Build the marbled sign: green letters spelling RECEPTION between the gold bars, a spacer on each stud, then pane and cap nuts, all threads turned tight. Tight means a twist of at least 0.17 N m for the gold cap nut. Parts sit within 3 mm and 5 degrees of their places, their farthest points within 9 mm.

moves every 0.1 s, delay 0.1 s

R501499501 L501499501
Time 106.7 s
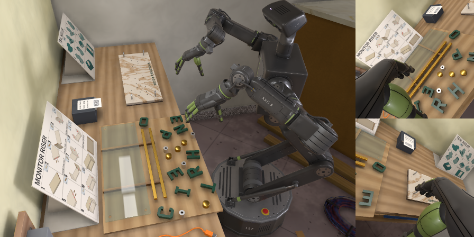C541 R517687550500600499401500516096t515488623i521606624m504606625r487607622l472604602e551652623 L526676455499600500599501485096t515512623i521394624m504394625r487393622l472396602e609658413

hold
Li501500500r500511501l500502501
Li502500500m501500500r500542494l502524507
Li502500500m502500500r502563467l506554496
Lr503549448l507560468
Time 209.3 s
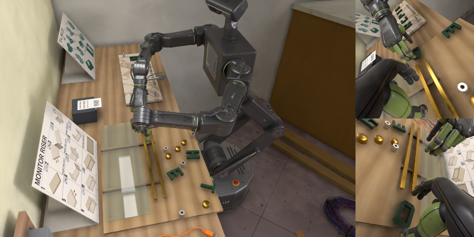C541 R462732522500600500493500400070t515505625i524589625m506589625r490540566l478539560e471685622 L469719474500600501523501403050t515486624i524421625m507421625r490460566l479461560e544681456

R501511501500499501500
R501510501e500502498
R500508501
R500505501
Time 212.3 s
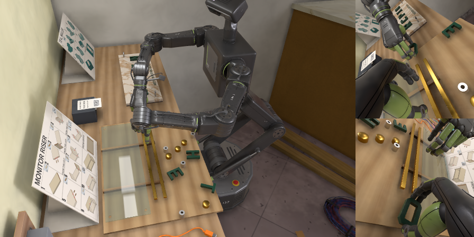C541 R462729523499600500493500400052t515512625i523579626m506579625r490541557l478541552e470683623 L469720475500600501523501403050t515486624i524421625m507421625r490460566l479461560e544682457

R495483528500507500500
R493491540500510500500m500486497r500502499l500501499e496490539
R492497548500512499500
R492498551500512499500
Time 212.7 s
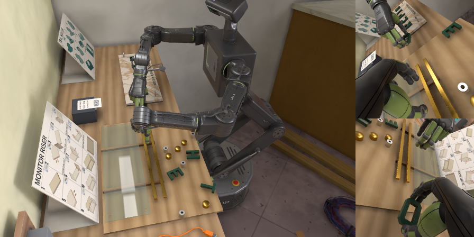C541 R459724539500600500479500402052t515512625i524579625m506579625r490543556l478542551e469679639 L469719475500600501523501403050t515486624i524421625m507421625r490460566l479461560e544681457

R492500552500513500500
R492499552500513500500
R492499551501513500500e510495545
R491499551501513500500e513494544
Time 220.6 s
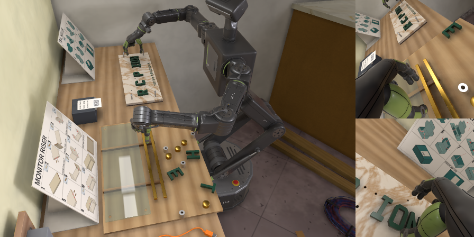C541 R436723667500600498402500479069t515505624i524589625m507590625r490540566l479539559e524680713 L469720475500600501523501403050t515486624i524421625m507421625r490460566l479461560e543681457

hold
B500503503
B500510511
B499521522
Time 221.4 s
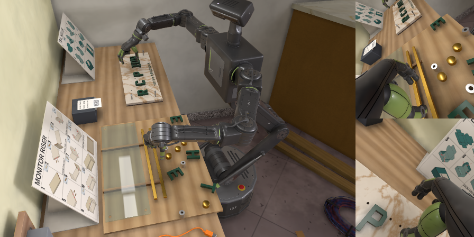C541 R431723628500600498406500465069t515505624i524589625m507590625r490540566l479539559e513680687 L491720443501600501537501407050t515486624i524421625m507421625r490460566l479461560e568681436

B495560565
B495562568
B494563569
B494562568
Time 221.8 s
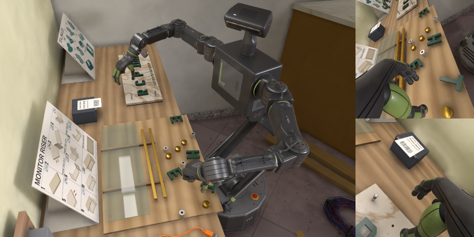C541 R435723573501600498415500447069t515505624i524589625m507590625r490540566l479539559e503680648 L531720405500600501555501416050t515486624i524421625m507421625r490460566l479461560e608681413

B495559565
B496554559
B496547551
B497539542
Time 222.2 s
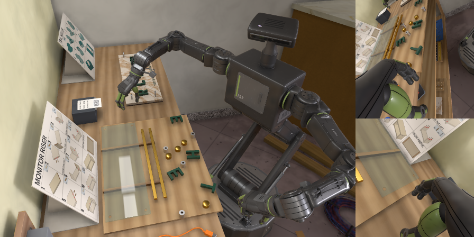C541 R448722526501600499427500432069t515505624i524589625m507590625r490540566l479539559e500680612 L574720377500600501569501428050t515486624i524421625m507421625r490460566l479461560e647681400

B498529532
B499518520
B500508509
hold
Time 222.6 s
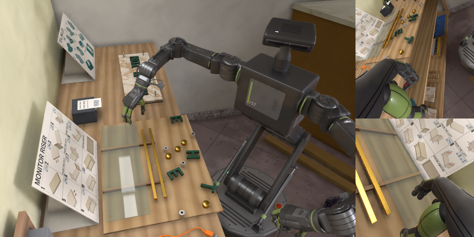C541 R455722509501600498431500427069t515505624i524589625m507590625r490540566l479539559e501680598 L591720370499600501574501433050t515486624i524421625m507421625r490460566l479461560e662681397

hold
hold
hold
hold
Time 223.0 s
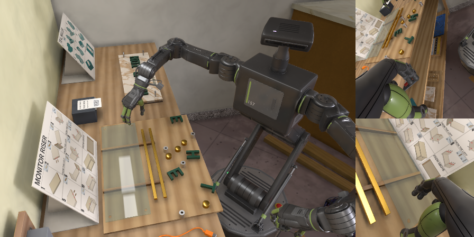C541 R454723510501600498431500427069t515505624i524589625m507590625r490540566l479539559e501680598 L589719370500600501574501433050t515486624i524421625m507421625r490460566l479461560e662681397

hold
hold
hold
R506499496500496500500
R513499488500491500500
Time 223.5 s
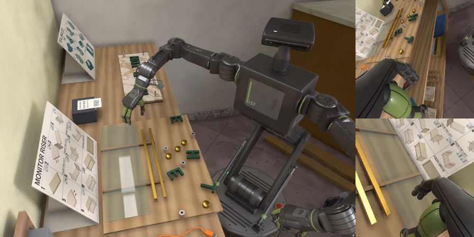C541 R454723509501600498432500427069t515505624i524589625m507590625r490540566l479539559e501680598 L590720370500600501574501433050t515486624i524421625m507421625r490460566l479461560e662681397

R522499478500484500500
R531499469500478500500
R536500463500474500500
R538500461500472500500
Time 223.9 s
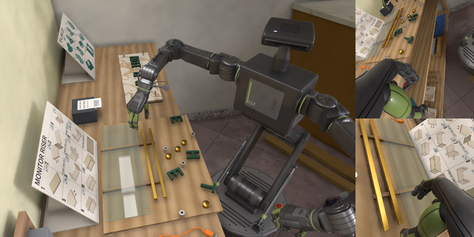C541 R465723498502600499454500411069t515505624i524589625m507590625r490540566l479539559e496681592 L590720370500600501574501433050t515486624i524421625m507421625r490460566l479461560e662681397

R539500461500472500500
R538500462499472500500
R538500462499472500500e485500465
R538500461500472500500e485498459
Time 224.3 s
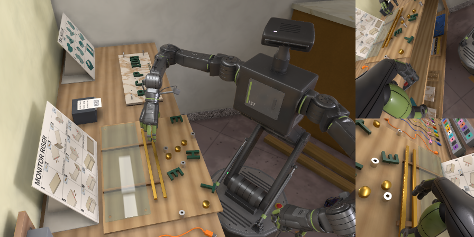C541 R482723481502600500496500400069t515505624i524589625m507590625r490540566l479539559e489682578 L590720370500600501574501433050t515486624i524421625m507421625r490460566l479461560e662681397

R538499461500472500500e487501453
R538500462500472500500
R538499462499472500500
R538500461499472500500
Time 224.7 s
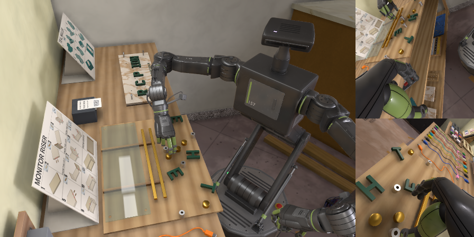C541 R498724463501600501538500407069t515505624i524589625m507590625r490540566l479539559e485683556 L590720370500600501574501433050t515486624i524421625m507421625r490460566l479461560e662681397

R538500461499472500500
R538500461499472500500e506501441
R538500462499472501500e512502438
R538500462499472501500e518504437
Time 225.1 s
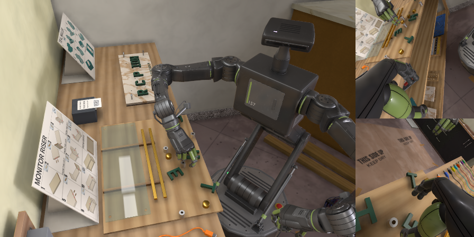C541 R515724445501600501573500432069t515505624i524589625m507590625r490540566l479539559e487685530 L590720370500600501574501433050t515486624i524421625m507421625r490460566l479461560e662681397

R537501464499473500500e523503439
R533503467500476500500e527503445
R524507476499482500500e523503460
R515512486499489500500
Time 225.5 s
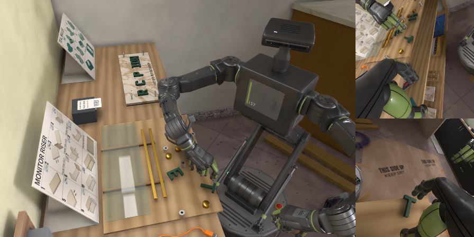C541 R530725429500600501594500465069t515505624i524589625m507590625r490540566l479539559e497686507 L590720370500600501574501433050t515486624i524421625m507421625r490460566l479461560e662681397

R506512495500495500500
R501509500
hold
R500501501
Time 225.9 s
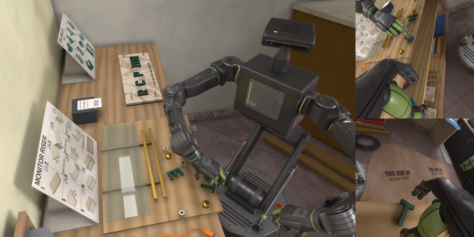C541 R532730427500600501596500471069t515505624i524589625m507590625r490540566l479539559e499688504 L590720370500600501574501433050t515486624i524421625m507421625r490460566l479461560e662681397

R500499501
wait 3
R499499502
hold
R499499502
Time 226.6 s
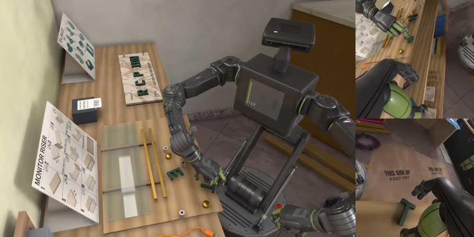C541 R532730427500600501596500471069t515505624i524589625m507590625r490540566l479539559e499688504 L590720370500600501574501433050t515486624i524421625m507421625r490460566l479461560e662681397

R500499502
hold
hold
R501501501
R502504501499500501500
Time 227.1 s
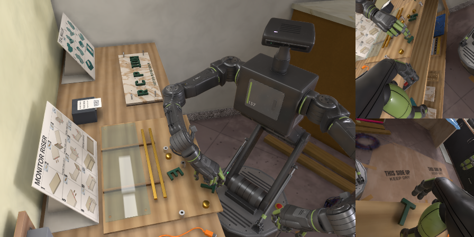C541 R532731427500600501596500471069t515505624i524589625m507590625r490540566l479539559e499688504 L590720370500600501574501433050t515486624i524421625m507421625r490460566l479461560e662681397

R503509501
R502511501500499500500
R502511501500499500500
R501510501
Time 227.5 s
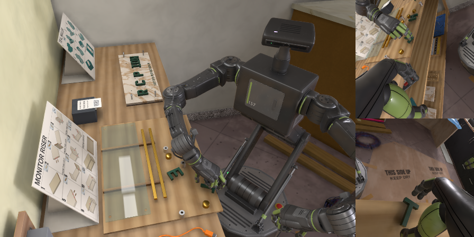C541 R533735427500600501596501472069t515505624i524589625m507590625r490540566l479539559e499691504 L590720370500600501574501433050t515486624i524421625m507421625r490460566l479461560e662681397

R500507501
R500503501
R500501501
hold
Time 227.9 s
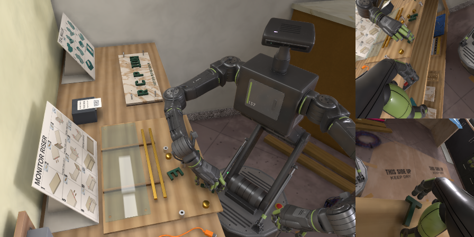C541 R533738426500600500596501472069t515505624i524589625m507590625r490540566l479539559e500692504 L590720370500600501574501433050t515486624i524421625m507421625r490460566l479461560e662681397

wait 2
Rt500505500i500495500m500495500
hold
Ri500495500m500495500
Rt500504500i500495500m500495500
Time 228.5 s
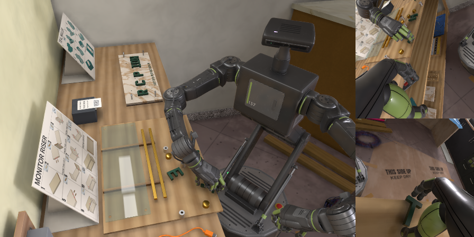C541 R533738426500600500596501472061t515509624i524585625m507585625r490540566l479539559e500692504 L590720370500600501574501433050t515486624i524421625m507421625r490460566l479461560e662681397

Rt500504500i500495500m500495500
Rt500504500i500495500m500495500
Rt501500500i500499500m499500500
Rt501511499i499495500m500496499r500500499
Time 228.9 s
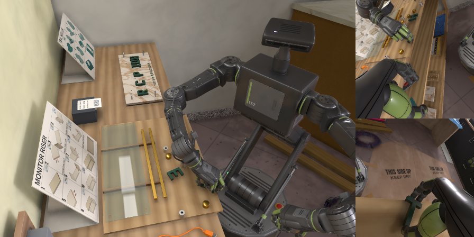C541 R533738426500600500596501472055t515510625i524581625m507581625r490540566l479539559e500692504 L590720370500600501574501433050t515486624i524421625m507421625r490460566l479461560e662681397

Rt502523497i499490499m500491498r500500497l500500497
Rt502530494i499486498m500487497l501500497
Rr500500497
Rt502529494i499483498m499484497r500500497l501501498
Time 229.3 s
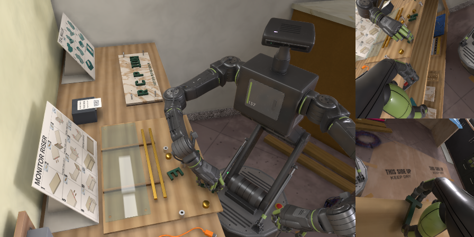C541 R533738426499600500596501472052t515513624i524580625m507581625r490540563l479539556e500692504 L590720370500600501574501433050t515486624i524421625m507421625r490460566l479461560e662681397

Rl500500498
Rr500500497l500500498
Ri498484497m500485496l500500498
R500496502r500501497l500501498 L497499504500499500500t500510500i500490500m500490500
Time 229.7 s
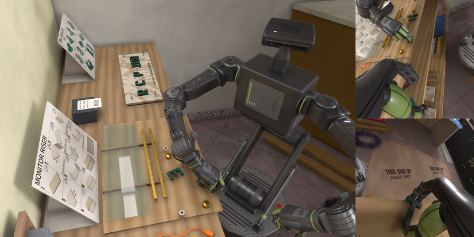C541 R533738426500600500596501472052t515513624i524580626m506580625r490540560l479540554e500692504 L590720370500600501574501433050t515486624i524421625m507421625r490460566l479461560e662681397

R500492502 L493499508500497500500
R500485501 L484499514500493500500
R500476501t501530494r499501499l500501498 L473500522499489500500
R496472505e497483501 L465501529499486500500
